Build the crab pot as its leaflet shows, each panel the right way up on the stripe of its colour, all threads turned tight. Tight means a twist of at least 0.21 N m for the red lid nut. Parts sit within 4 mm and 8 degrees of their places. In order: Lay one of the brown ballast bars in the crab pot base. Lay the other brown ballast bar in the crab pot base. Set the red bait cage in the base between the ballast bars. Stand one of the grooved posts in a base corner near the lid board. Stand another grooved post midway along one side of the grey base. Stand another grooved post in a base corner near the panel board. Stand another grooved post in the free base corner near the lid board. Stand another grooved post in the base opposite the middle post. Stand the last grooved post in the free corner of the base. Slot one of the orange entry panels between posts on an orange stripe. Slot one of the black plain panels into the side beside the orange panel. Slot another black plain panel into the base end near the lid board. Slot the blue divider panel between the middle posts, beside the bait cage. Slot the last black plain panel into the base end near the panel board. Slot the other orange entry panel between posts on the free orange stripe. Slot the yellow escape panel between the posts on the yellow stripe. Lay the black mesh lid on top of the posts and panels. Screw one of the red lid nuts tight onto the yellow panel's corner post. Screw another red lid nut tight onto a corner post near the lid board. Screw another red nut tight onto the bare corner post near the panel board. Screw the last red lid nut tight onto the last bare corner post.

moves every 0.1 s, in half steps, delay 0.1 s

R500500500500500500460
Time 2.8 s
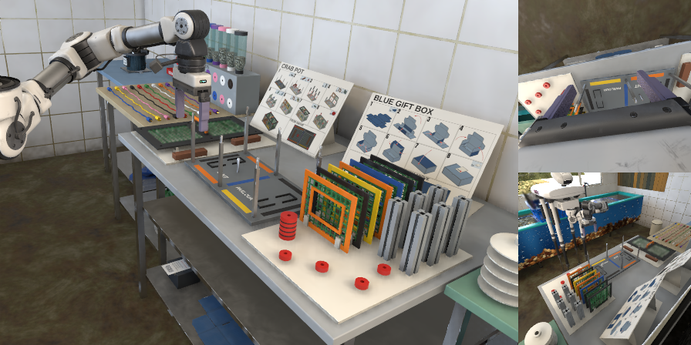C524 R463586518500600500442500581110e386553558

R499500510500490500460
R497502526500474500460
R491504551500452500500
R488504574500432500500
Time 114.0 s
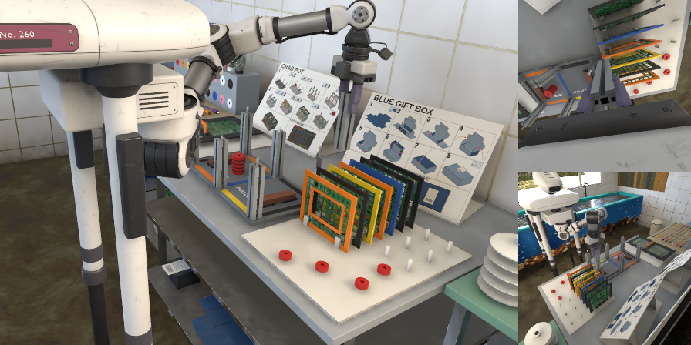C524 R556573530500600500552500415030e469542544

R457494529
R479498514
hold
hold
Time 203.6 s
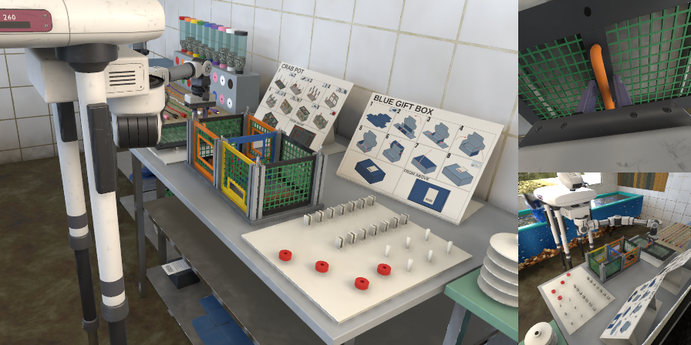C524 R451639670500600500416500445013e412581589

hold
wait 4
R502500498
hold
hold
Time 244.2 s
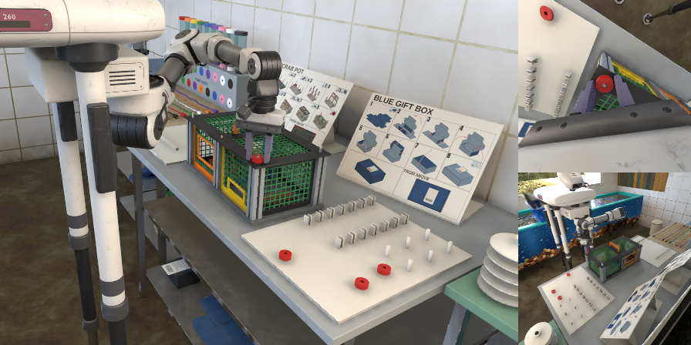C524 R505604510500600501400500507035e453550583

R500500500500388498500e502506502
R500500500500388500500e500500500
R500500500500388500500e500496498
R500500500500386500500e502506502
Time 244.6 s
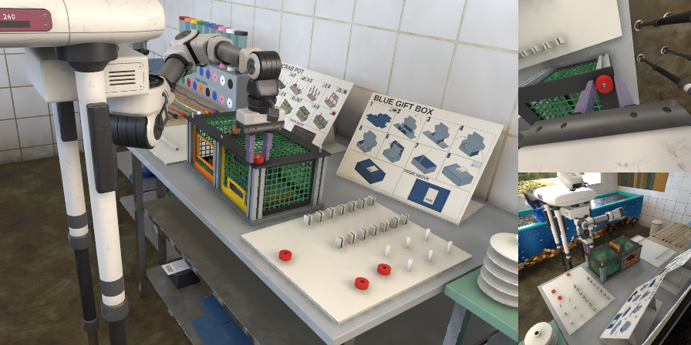C524 R505604510500600500426500433035e453550583

R500500500500386498500e500502500
R500500500500388500500e498496498
R500498500500388500500e502506502
R500500500500388500500e500500500
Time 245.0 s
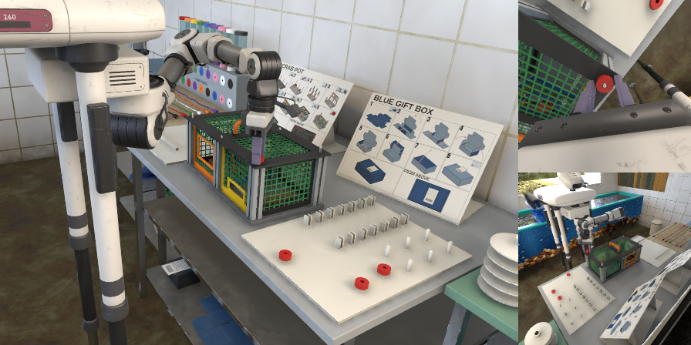C524 R505604510500600500499500400035e453550583

R500500500500394500500e500500500
R500500500500432500500
hold
R500500500502496500500
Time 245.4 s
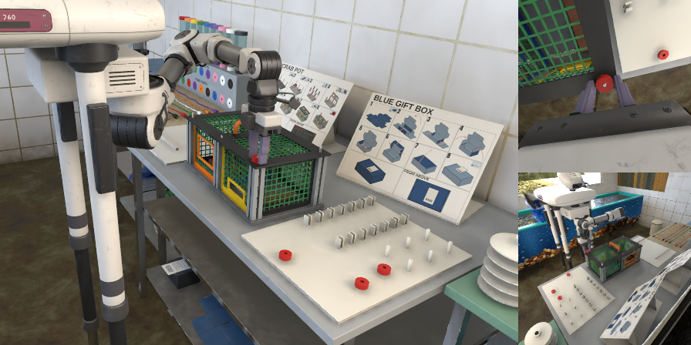C524 R505604510500600500556500417035e453550583

R500500500502500500486
hold
hold
hold
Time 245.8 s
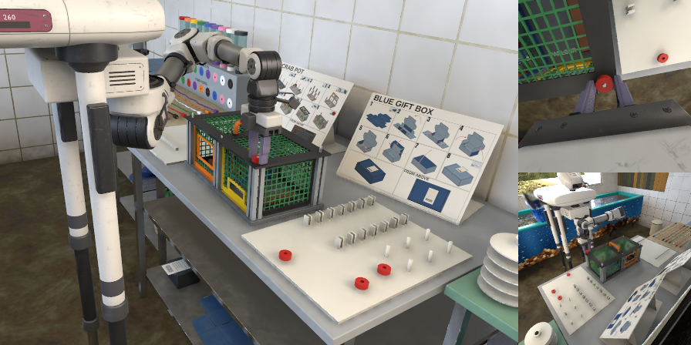C524 R505604510500600501556501417029e453549583

hold
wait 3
R500500500498540500500e513532509
R500500500498580500500
R500500500498600500500
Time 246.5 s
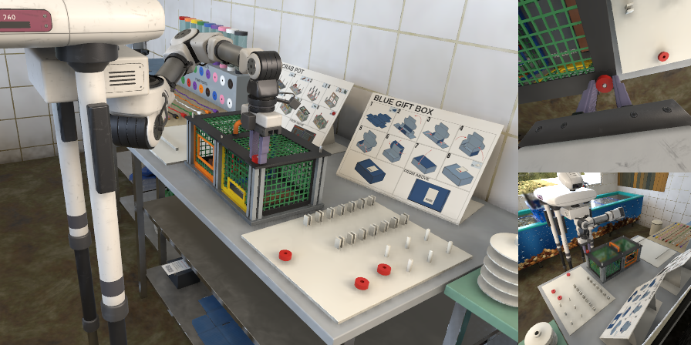C524 R505604510500600501540501408029e455555584

R500500500500600500500
R500500500500600500500e510522503
R500500500500596500500e506514501
R500500500500584500500e498496498
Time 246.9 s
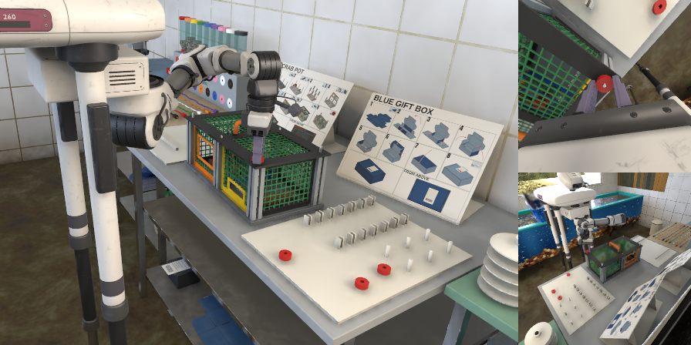C524 R505604510500600501469501405029e458561585

R500500500500570502500e500496500
R500500500500562502500
R500500500500558502500e498494500
R500500500500558500500e496492498
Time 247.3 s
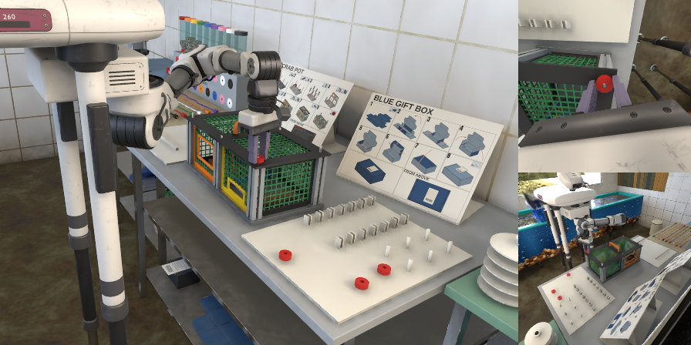C524 R505604510500600501426501432029e459561585

R500500500500558500500e500502500
R500500500500560500500e496496500
R500500500500560500500e498498500
R500500500500560502500e504506502
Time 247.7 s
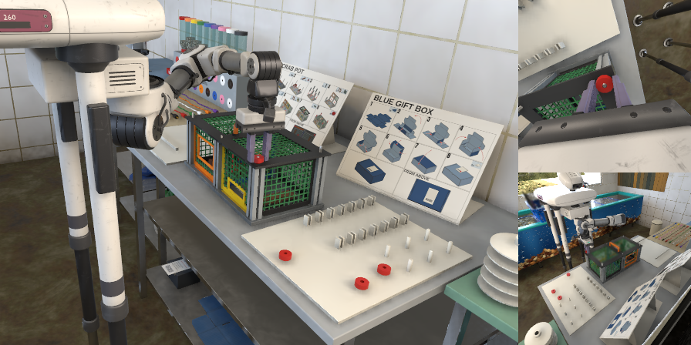C524 R505604510500600501405501469029e458560585

R500500500500560502500e498494500
R500500500500560502500
R500500500500556500500e504510502
R500500500500498500500e500500500
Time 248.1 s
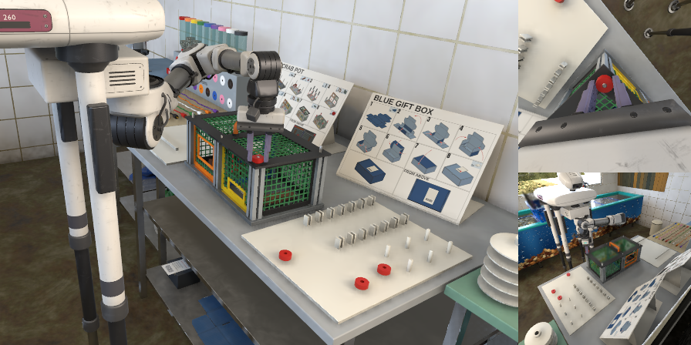C524 R505604510500600501401500511029e459561585

Re496490498
R500500500500484500490
hold
hold
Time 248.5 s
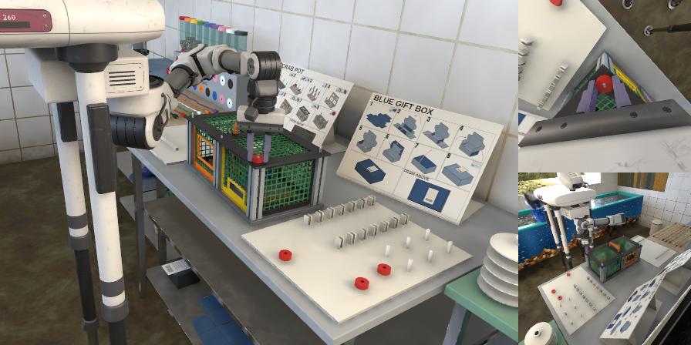C524 R505604510500600501400500505028e458560585

R500500500500512500500
R500500500500524500500
R500500500500528500500
R500500500500530500500e498498500
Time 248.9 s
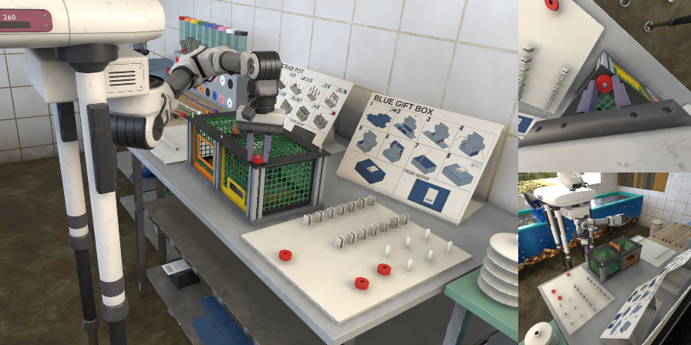C524 R505604510500600501402500518027e459562585

R500500500500530500500e492482497
R500500500500528500500
R500500500500518500500
hold
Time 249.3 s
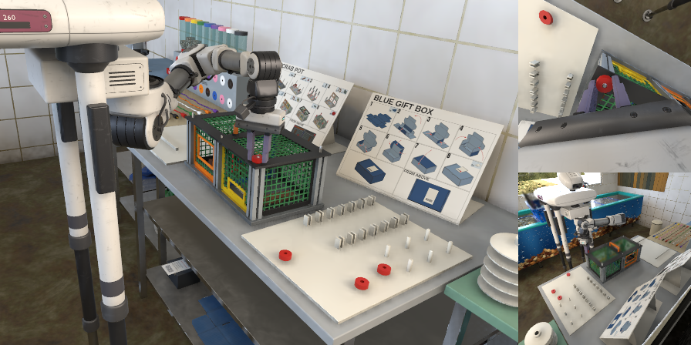C524 R505604510500600501406500535027e458561585

hold
R500500500500512500500
R500500500500522502500
R500500500500526502500e504502500
